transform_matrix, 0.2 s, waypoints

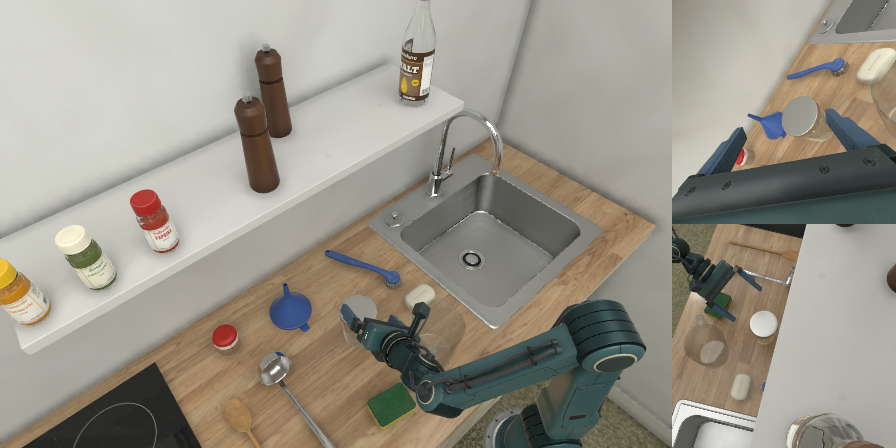R 377 117 198, 84 -24 -48, -49 -71 -50, 110. Camera 24 456 1022, 54 -40 -74, -63 -78 -4
matrix: 0.224 -0.493 0.841 0.377 -0.661 -0.711 -0.241 0.117 0.717 -0.501 -0.485 0.198; gripper: 0.110

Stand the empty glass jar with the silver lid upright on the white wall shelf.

matrix: 0.386 -0.420 0.821 0.388 -0.354 -0.890 -0.288 0.119 0.852 -0.180 -0.492 0.170
